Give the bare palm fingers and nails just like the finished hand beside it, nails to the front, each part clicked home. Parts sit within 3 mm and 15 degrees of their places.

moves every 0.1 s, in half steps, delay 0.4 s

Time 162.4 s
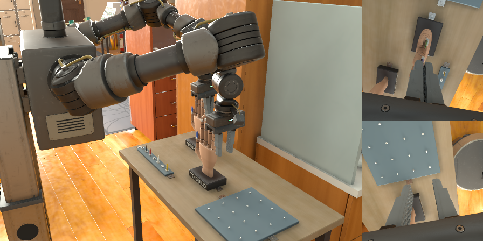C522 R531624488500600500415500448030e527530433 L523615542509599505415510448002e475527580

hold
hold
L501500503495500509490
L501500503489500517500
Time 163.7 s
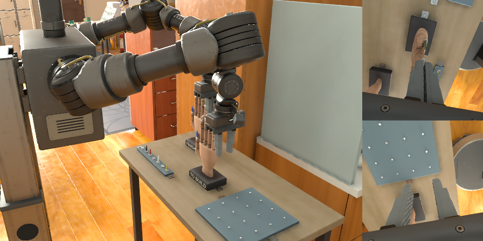C522 R530624488500600500415500448030e527530433 L524616543500600500415500448001e476530579

L502504501
L502502501
hold
hold
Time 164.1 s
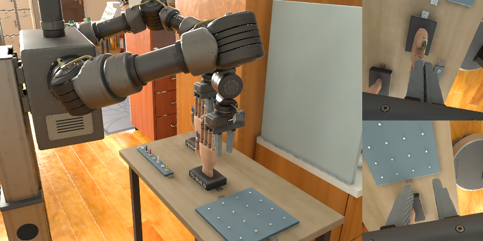C522 R530624488500600500415500448030e527530433 L524617542500600500415501448001e476530579

hold
L500500500500500500514
hold
hold
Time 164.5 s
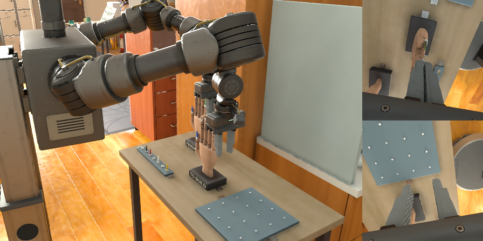C522 R531624488500600500415500448030e527530433 L524617543500600500415500448001e476530579

hold
L497496501
L495474502
L487454506e484462509
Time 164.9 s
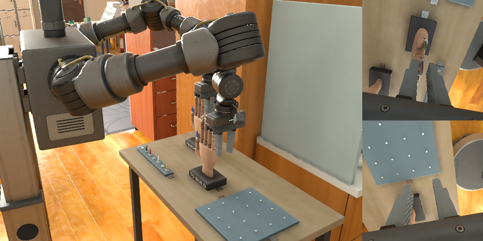C522 R531624488500600500415500448030e527530433 L524617543500600500415500448015e476530579

L460454515
L430472528
L415510535
L414548537
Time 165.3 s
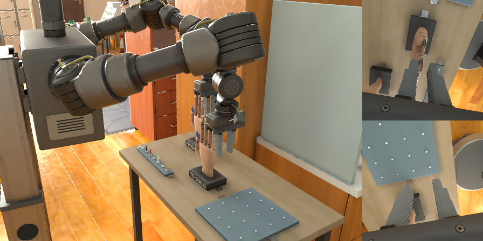C522 R531624489500600500415500448030e527530433 L523613543500600500415500448015e476529579

L420576533
L428584527
L436588524e503552546
L439592522e504556536
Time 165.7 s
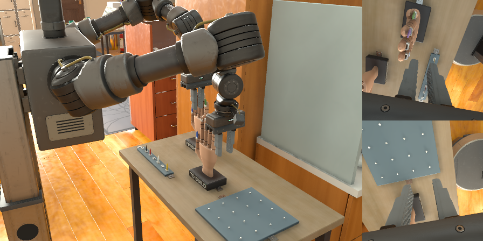C522 R530624488500600500415500448030e527530433 L510611548501600500415501448015e471523591

L446594521e505562532
L450598520e506570524
L457602518
L465602515
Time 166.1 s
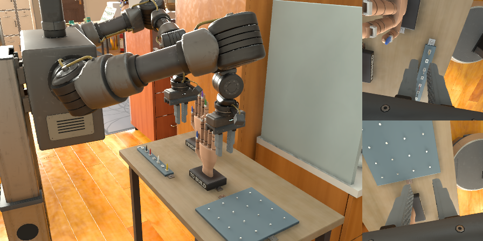C522 R531624488500600500415500448030e527530433 L496628554500600500415500448015e471533603

L475594510
L483586507
L492564504
L496542501
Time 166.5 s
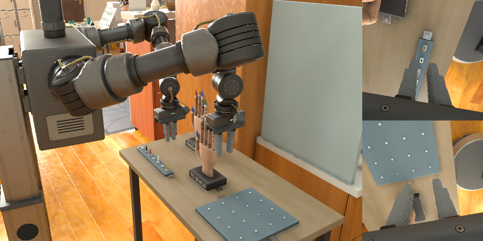C522 R531624489500600500415500448030e527530433 L486648558500600500415500448015e472547608

L500520500
hold
hold
hold
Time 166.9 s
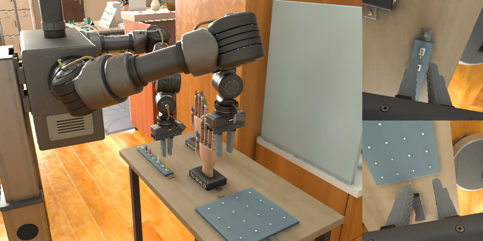C522 R531624489500600500415500448030e527530433 L483664559500600500415500448015e473561609

L498526499e502514494
L498552499
L498556499
L502538501
L500518500
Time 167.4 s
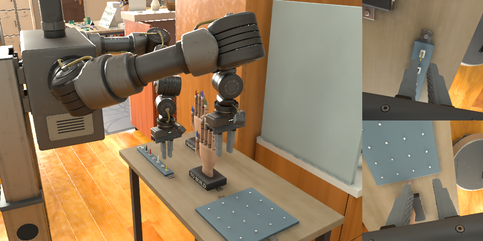C522 R531624488500600500415500448030e527530433 L483666559500600500415500448015e473564609

hold
hold
L500498500500500500497
hold
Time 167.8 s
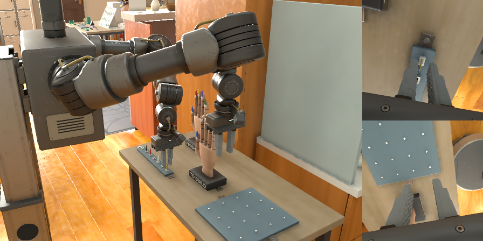C522 R531624489500600500415500448030e527530433 L483675559500600500415500448015e473570607

hold
hold
hold
hold
hold
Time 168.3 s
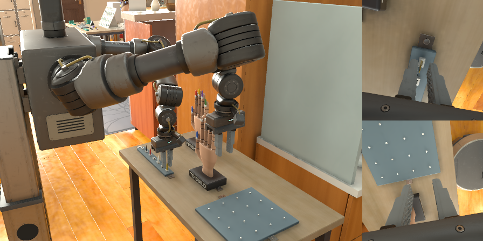C522 R531624488500600500415500448030e527530433 L483676559500600500415500448015e473571607

L500500500500500500497
hold
L500500500500500500497
hold
hold
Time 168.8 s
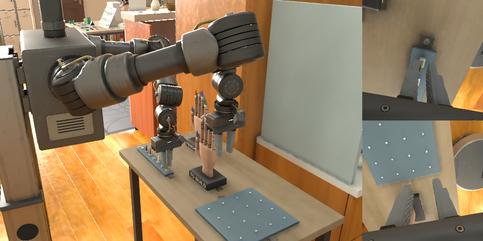C522 R531624488500600500415500448030e527530433 L483676559500600500415500448012e473571607

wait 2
L500474500
L503446499
L512416496501500498500
L520404492e503418497
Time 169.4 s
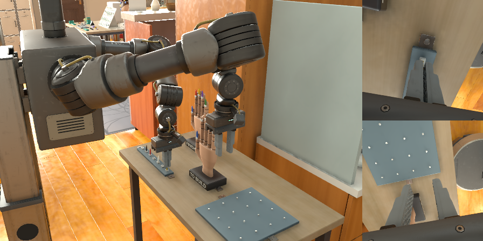C522 R531624488500600500415500448030e527530433 L483676559500600500415500448002e473571607

L531396490501500496500
L539398486503502497500
L543400486503502497500
L549402484503500497500
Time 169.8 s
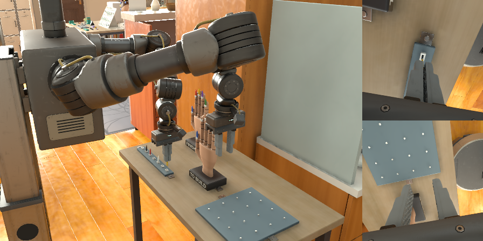C522 R531624489500600500415500448030e527530433 L484667558500600500415500448002e473564608

L550404484501500496500e494426476
L551404482501500496500e493424468
L553404483501500496500
L556406482503500497500
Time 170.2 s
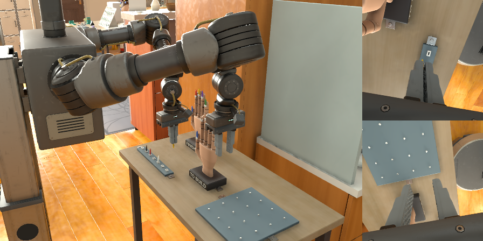C522 R531624489500600500415500448030e527530433 L491646556503600502414503449002e473547606

L558408481503502497500
L556412480503500497500e489436449
L556420482501500496500e486436446
L550434484501500496500e487448448
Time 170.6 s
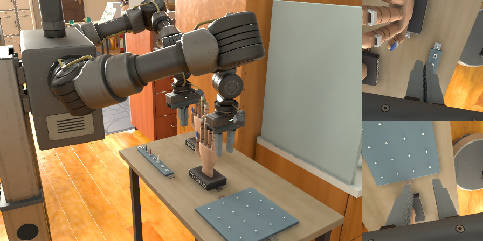C522 R531624489500600500415500448030e527530433 L502626553505600503415506448002e472532600

L536466490
L522494493501500498500
L511508500501500498500
L504506501
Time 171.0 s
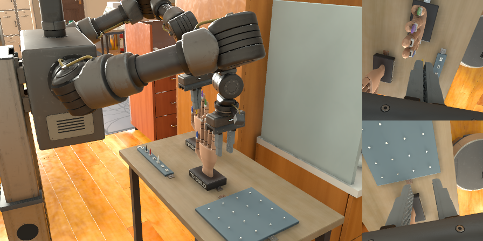C522 R531624489500600500415500448030e527530433 L513608549507600505414509449002e470520590

hold
hold
hold
L502520501500500500497
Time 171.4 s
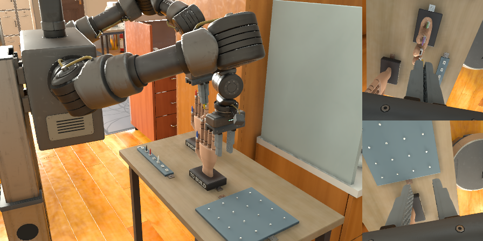C522 R531624488500600500415500448030e527530433 L519605547509599505415510449002e470517585

L506540502
L508544503
L506530502500500500507
L503520503
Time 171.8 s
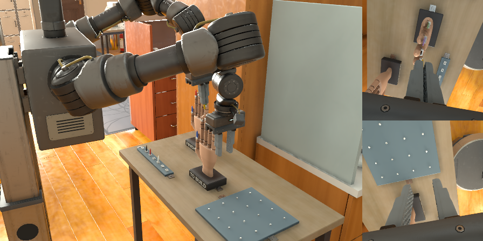C522 R531624488500600500415500448030e527530433 L519605547509599505415511449002e470518585

L499512502
L500510500
L500508500
hold
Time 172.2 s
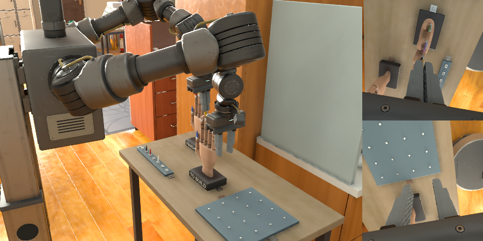C522 R531624489500600500415500448030e527530433 L520612548509599505415510449001e472523585

hold
hold
hold
L502498501494500511490
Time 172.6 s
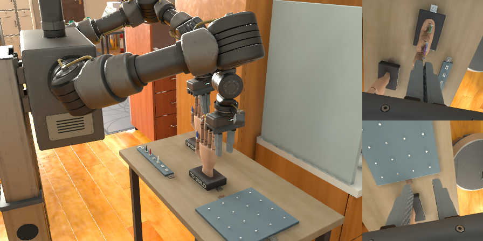C522 R531624488500600500415500448030e527530433 L520614548509599505415510449002e473524585

L504500501489500517500
L504502501490500516500
L500506500
L498506499
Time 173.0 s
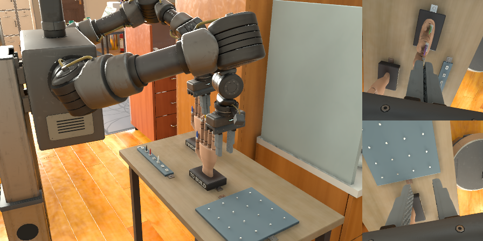C522 R531624488500600500415500448030e527530433 L520615548509599505415510449002e473524585

L498508499
L499510502
L499514502
hold
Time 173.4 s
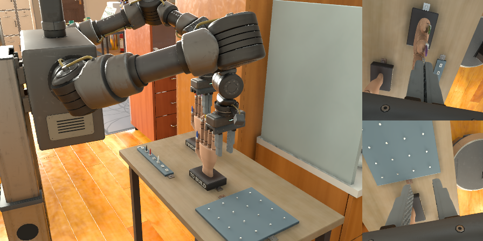C522 R531624489500600500415500448030e527530433 L521615548500600500414500449001e474526585

hold
L500508500
L500504500
L500502500
